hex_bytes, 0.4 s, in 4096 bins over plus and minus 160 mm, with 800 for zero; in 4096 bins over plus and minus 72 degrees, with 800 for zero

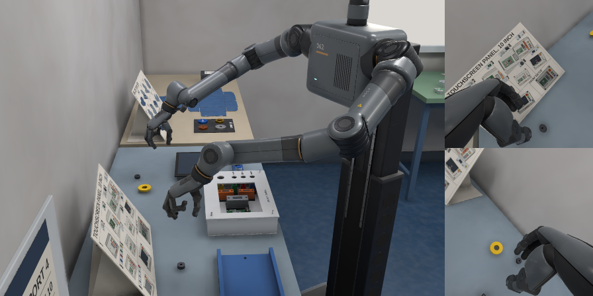R -245 745 1713, 11 99 3, -95 11 -30, 41, tips 17 17 124, 26 74 125, 6 75 125, -13 40 67. L -107 732 1171, 5 100 1, 100 -5 -4, 41, tips 17 -17 124, 26 -75 125, 6 -75 125, -13 -40 67. Base. Camera 928, 0 41 91, 100 -1 0

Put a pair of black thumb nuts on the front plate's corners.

544BA46F7773829A6E9218008008007FE80C7FC80080080080080080076B76F7C883180375F93B800800800800800800800800800800800800800800800
